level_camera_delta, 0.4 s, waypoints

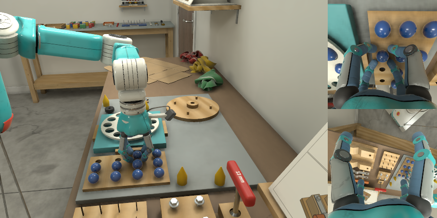R -270 104 202, 0 100 0, 40 0 92, 126, tips 0 -73 123, 72 0 123, 0 72 123, -72 0 123. L -77 391 527, 0 100 0, 78 -1 -63, 33, tips 0 23 123, 23 0 123, 0 -23 123, -23 0 123. Base. Camera 425, -1 45 89, 100 2 0

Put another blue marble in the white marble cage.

R500500500 L500499500500500500491t500495500i495500500m500504500r505500500 B499500501
